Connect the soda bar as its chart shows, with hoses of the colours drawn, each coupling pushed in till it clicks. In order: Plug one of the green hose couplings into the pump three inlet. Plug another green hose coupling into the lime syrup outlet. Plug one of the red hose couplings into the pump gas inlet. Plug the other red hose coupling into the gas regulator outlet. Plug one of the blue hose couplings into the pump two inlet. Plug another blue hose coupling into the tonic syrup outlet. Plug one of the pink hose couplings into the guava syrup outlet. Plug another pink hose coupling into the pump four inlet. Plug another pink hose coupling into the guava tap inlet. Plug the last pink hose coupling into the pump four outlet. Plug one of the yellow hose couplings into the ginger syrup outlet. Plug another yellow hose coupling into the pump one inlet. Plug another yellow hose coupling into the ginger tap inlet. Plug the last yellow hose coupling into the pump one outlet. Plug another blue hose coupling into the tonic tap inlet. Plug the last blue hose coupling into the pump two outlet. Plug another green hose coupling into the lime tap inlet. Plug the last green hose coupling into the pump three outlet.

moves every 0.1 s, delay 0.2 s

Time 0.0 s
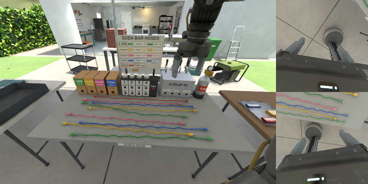C534 R550545350500600500595500533110e592480303 L384563263500600500594500533110e369488201 E481535

hold
R500498500 L500498500
R500494500e500494500 L500494500e500494500
R500489500e500488500 L500489500e500488500
R500483500e501483501 L500483500e499482500
R500478499e500479500 L500478500e500479500
R500473500e498476498 L500473500e502476499
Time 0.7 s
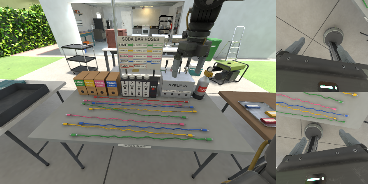C534 R550545351500600500595500533110e592480303 L384563263500600500594500533110e369487201 E481535

R500473500e497475497 L500473500e503476499
R500475500e498477499 L500475499e501477499
R500478500e500478500 L500478499e500478500
R500479500e501479500 L500479500e500478500
R500480500e501479500 L500480500e500479501
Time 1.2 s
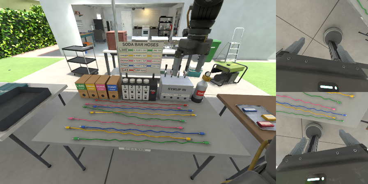C534 R550543351500600500595500533110e591480302 L384561263500600500594500533110e370488201 E481535

R501479500e501479500 L501479500e500479500
R501479500e501479500 L501479500e499479500
R500478499e500478500 L500478500e500478500
R500478499e500478500 L500478500e500478500
R500478500e500478500 L500478500e500478500
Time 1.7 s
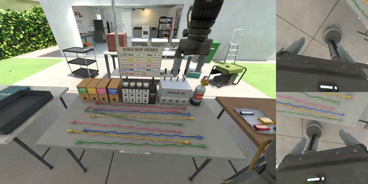C534 R550543351499600500595500533110e591481302 L384561263500600500594500533110e370488201 E481535

R500478500e500478500 L500478500e500478500
R500479500e500479500 L500479500e499479500
R500479500e500479500 L500479500e500479500
R500479500e500479500 L500479500e500479500
R500479500e500479500 L500479500e500479500
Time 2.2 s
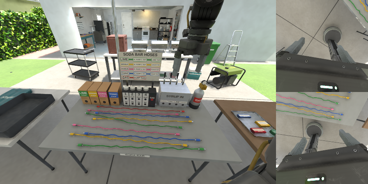C534 R550543350500600500595500533110e591479302 L384561263500600500594500533110e370487201 E481535

R500479500e500479500 L500479500e500479500
R500481500e501480501 L500481500e499480500
R500485500e504482503 L500485500e496482501
R500492500e504489503 L500492499e497489501
L500497500
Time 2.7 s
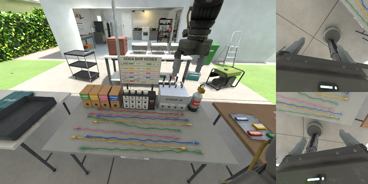C534 R550544351500600500595500533110e591480302 L384562264500600500594500533110e370488201 E481535

hold
R500499500
hold
hold
R505510505502500503460e514505497 L491506506504500501460
R511523511505500507460e529511495 L481514514509500501460
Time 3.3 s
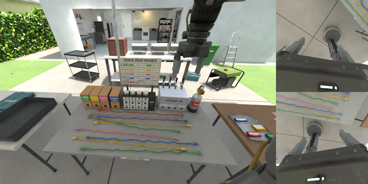C534 R550545350500600500595500533110e592480303 L384563263500600500594500533110e369488201 E481535

R517534518508500511460e545523496 L473522521513500502460e480524491
R520539523511501513500e553535499 L467526525516500503460e480526488
R522542527513502513460e555545502 L465529527518499504460
R523542528515504512460 L466530527518499504460
R523542529516505511460 L466533527518498505471
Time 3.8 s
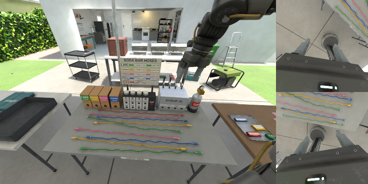C534 R557560359485598512594511532074e613494303 L372573272497598519595496532064e359500198 E481535

R522541528516506510460 L467534526518498505500
R522542526517507508472 L469536524517497505500
R523543524517507507500 L471537523517495506500
R524544521517508505500 L473539521517494506500
R525546517518509504500 L476541519517493506500
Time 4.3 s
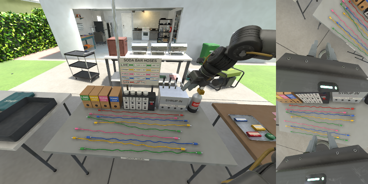C534 R569581373471587540594519528028e634521301 L355590286489587547594493534028e347525194 E481535

R524547512518509503500 L478543514515491506500
R523547506517510502500 L480545507514490506500
R523548499515512501500e514590470 L484546498513488506500e506588478
R522548492514513500500e506593461 L488547490512486506500e518597472
R522546484513515498500e498590453 L493543479509485506500
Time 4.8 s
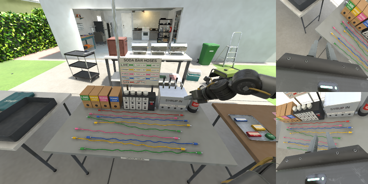C534 R579603379474571566596518519028e645551293 L344610293475572565590492544028e343551189 E481535

R523545477511517497500e489587446 L499540470507484505500
R521540471507518496500e483576446 L505533465504483505500
R519535468504519496500e476567447 L510527466502481504500
R513529469501519497500e470560455 L513521471499481502500
R507527471498519498500e460562462 L514520476497482500500
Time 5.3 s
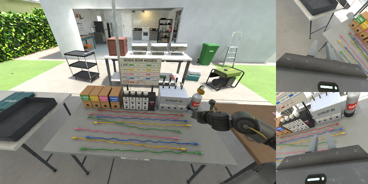C534 R590626371495556582599513497028e643595270 L342631283452559564576492564028e359595173 E481535

R500520478495517499500e472539485 L512515483496485499500e523527501
R496516483494515499500e495505507 L511513486495486497500e492495504
R496511487493512499500e514482521 L507509488495488496500e478483506
R498512486491510500500e515478524 L505510489495489495500e491497507
R501512485490509501500e505493517 L504510488494490494500e504510507
